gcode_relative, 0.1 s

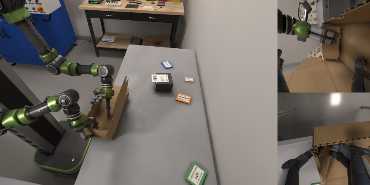R 501 -108 39, 35 14 -93, -1 99 15, 30, tips 0 -26 144, 12 23 143, -12 19 143. L 533 -20 100, 5 -97 -24, 16 25 -95, 126, tips 0 90 138, 12 -101 129, -12 -101 129. Base. Camera 803 -412 753, -11 65 -75, 99 17 0

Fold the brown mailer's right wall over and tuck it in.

T1 G91 G1 X0.0 Y0.0 Z0.0 A0.0 B0.0 C0.0 S28.4
T1 M100 (thumb) 0.0 -3.6 1.0
T1 M100 (index) 0.0 3.4 1.6
T1 M100 (middle) 0.0 3.8 1.6
T2 G91 G1 X-0.2 Y0.4 Z6.0
